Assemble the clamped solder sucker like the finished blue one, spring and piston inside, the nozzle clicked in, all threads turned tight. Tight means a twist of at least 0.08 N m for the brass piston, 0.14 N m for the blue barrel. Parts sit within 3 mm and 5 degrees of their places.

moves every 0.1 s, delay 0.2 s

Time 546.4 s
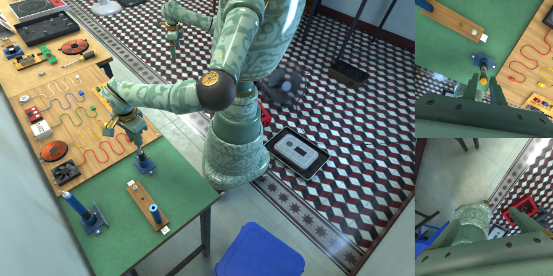C551 R456692553500600500508500600110e527654551 L438671383499600500414499551025e505597362

L500500500500466500500
L500500500500487500500
hold
hold
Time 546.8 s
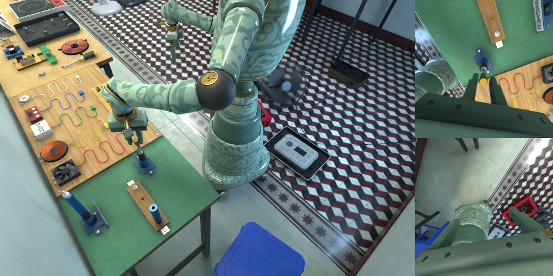C551 R456692553500600500508500600110e527654551 L438671383499600500400499492025e504596362

L501499501500522500475
L501499500500545500500
L500500500500555500500
L500500500500557500500
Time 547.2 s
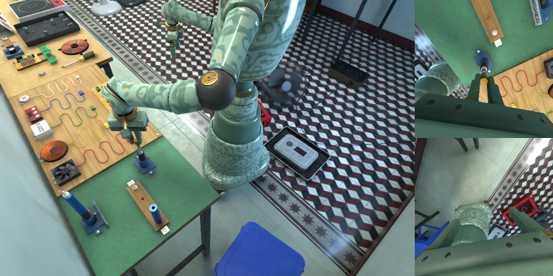C551 R456692553500600500508500600110e527654551 L438671383499600500401499512016e504596362

L500500500501557500500
L499500500501558500500
L499500500500557500500
L499500500500558500500
